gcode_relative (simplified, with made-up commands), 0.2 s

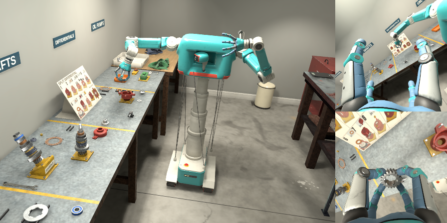R 430 -573 263, 14 -35 -93, -23 90 -37, 36, tips 0 -25 121, 24 0 121, 0 25 121, -25 0 121. L 414 115 567, 2 -99 -14, -99 -4 12, 126, tips 0 73 123, 73 0 123, 0 -73 123, -73 0 123. Base. Camera 2305 55 957, -89 -13 -43, -17 98 6

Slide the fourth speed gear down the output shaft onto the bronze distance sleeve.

T1 G91 G1 X0.6 Y0.0 Z-0.2 A0.0 B0.0 C0.0 S21.6
T2 G91 G1 X1.0 Y0.0 Z-0.3
M100 (base) 26.2 0.1 -0.1
